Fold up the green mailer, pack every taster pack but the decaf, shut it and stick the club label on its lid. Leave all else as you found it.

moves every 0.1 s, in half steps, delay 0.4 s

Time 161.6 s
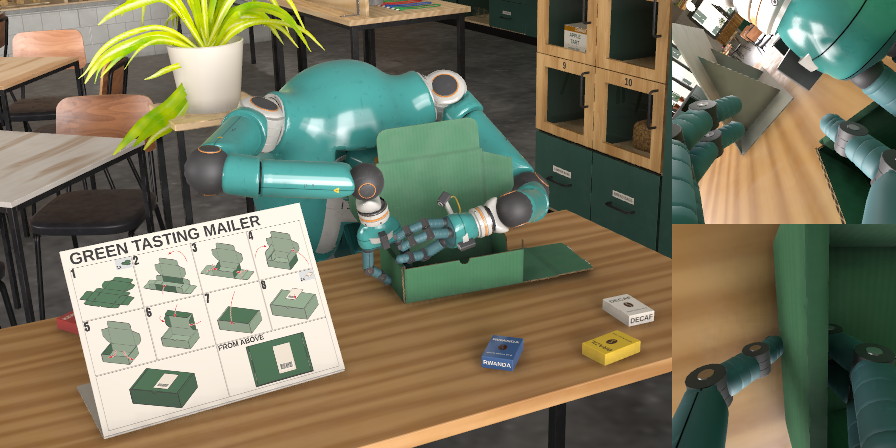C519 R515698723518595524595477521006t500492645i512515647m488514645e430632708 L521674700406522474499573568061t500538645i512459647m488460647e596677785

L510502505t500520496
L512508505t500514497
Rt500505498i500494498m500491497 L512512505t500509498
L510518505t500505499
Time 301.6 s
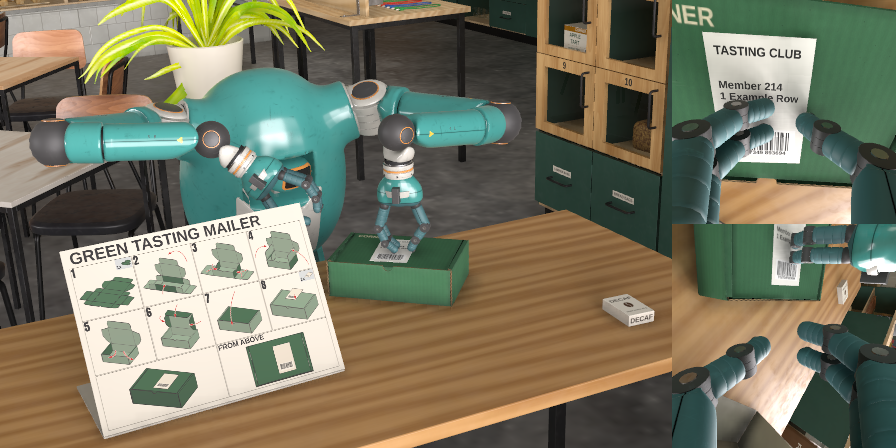C519 R476657711576564493564423493021t500481645i512519646m488518646e357616713 L521680720503600499597497474017t500518645i512484645m488485646e576632769

Lm500497501
hold
Li500497501
L507504502
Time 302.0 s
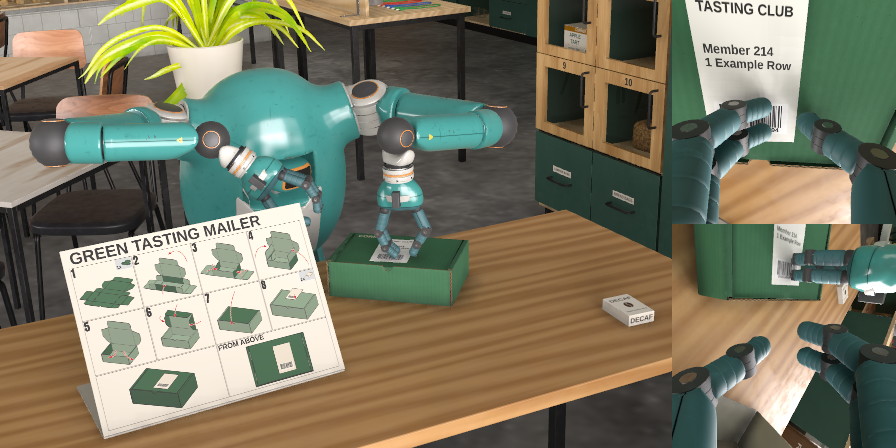C519 R476657711576564493564423493021t500481645i512519646m488518646e357616713 L521680718503600499596497474020t500519646i512482646m488482647e575632767

L526508503499500498500
L544510508499500496500m500499500
L542510529
L530508551i500502501m500501500
L521508563i500501501m500501500
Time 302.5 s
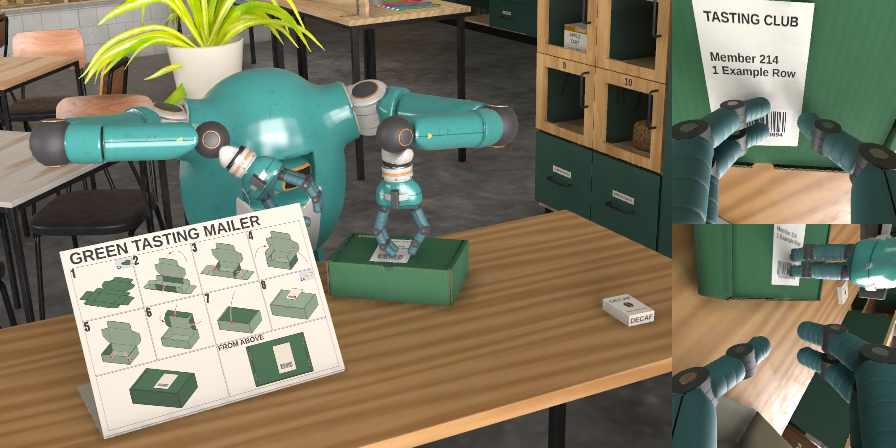C519 R476657711576564493564423493021t500481645i512519646m488518646e357616714 L522679718503600499596496474023t500519646i512479647m488480647e576632769

L513508563i500500501
L491508555
L469508543i500497502m500499500
L452508527502500499500i500495502
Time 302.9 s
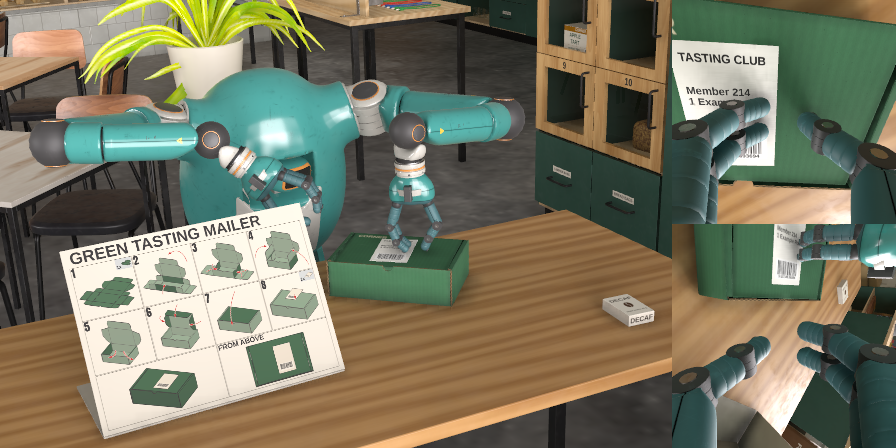C519 R476657711576564493564423493021t500481645i512519646m488518646e357616713 L529679726504600498597495474021t500520646i512482646m488481647e581630778

L447508510i500493503
L455508482i500490503m500495502
L470508457i500489503
L478508442i500489503m500494502
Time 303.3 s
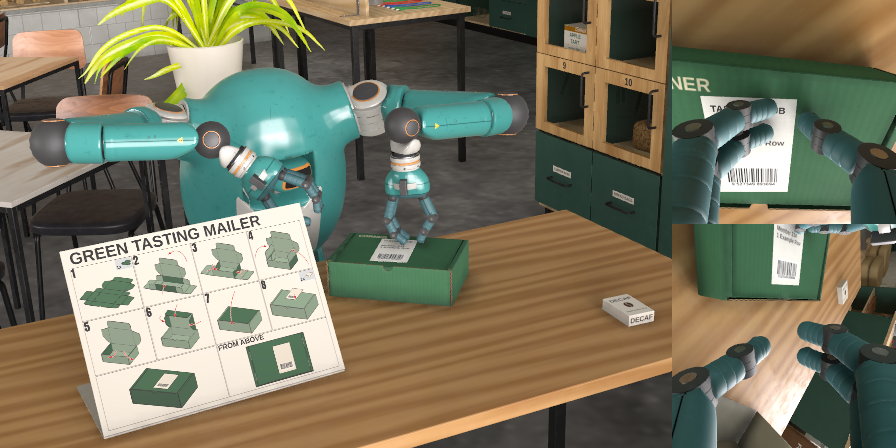C519 R476657711576564493564423493021t500481645i512519646m488518646e357616713 L524680735505600498597495474016t500520646i512487645m488485645e582630779

L481508437i500490503
L483508438i500491503m500495502
L488506445i500492503
L492506465
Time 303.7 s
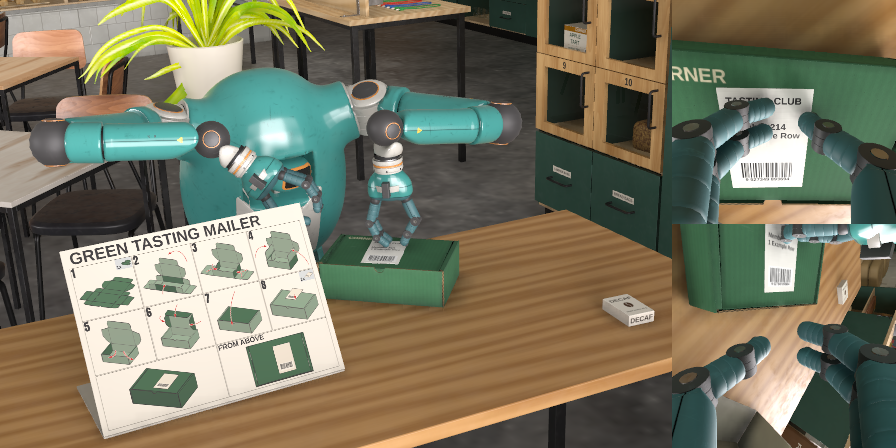C519 R476657711576564492564423493021t500481645i512519646m488518646e357616713 L517680728505600499597495474020t500520646i512483646m488483646e576633769

hold
Li500495502m500499501
Li500496502
L498504499
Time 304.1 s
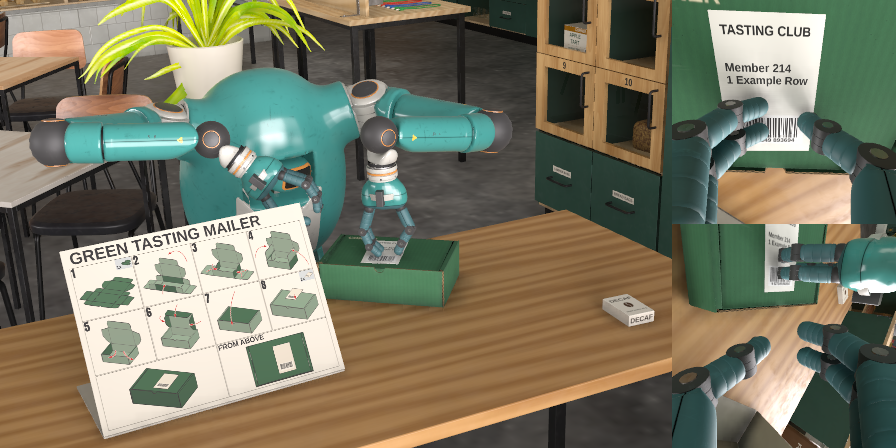C519 R476657711576564493564423493021t500481645i512519646m488518646e357616713 L514679718504600499597496474023t500520646i512479647m488480647e571634762

L488494493499498498500i500497502m500499500e493482490
L478488490499496498500m500500499e487470483
L477498492i500501500m500501499e487482485
L484512496500498500500i500504498m500502499
L493514498i500505498
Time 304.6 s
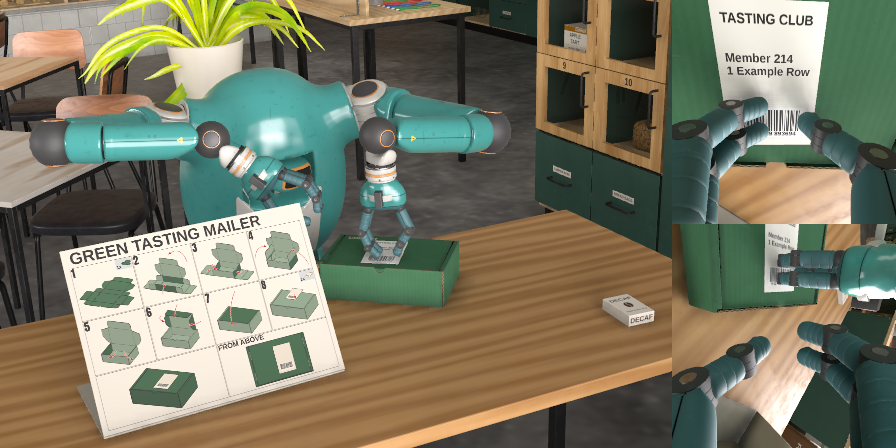C519 R476657711576564493564423493021t500481645i512519646m488518646e357616713 L513679717505600499597495475024t500520646i512478648m488479648e570633761

hold
hold
Li500502500
hold
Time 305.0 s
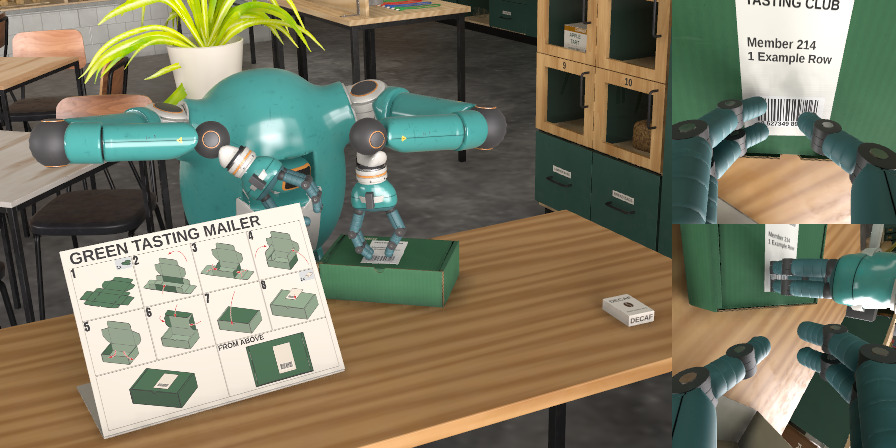C519 R476657711576564493564423493021t500481645i512519646m488518646e357616713 L509679716505600499597495476022t500520646i512480647m488481647e567631759

hold
L506504513
L510504533
L512504547
L513504550500500500500
L513504550i500498501
L513506550i500497501
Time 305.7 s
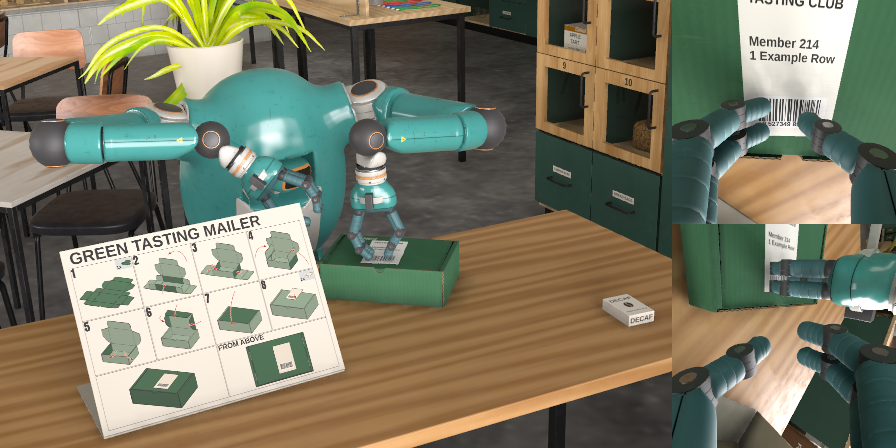C519 R476657711576564493564423493021t500481645i512519646m488518646e357616713 L509680717505600499597495476020t500520646i512483646m488481646e569631760

L513506550m500499501
L513504550i500495501
L512504538i500495502
Li500495502
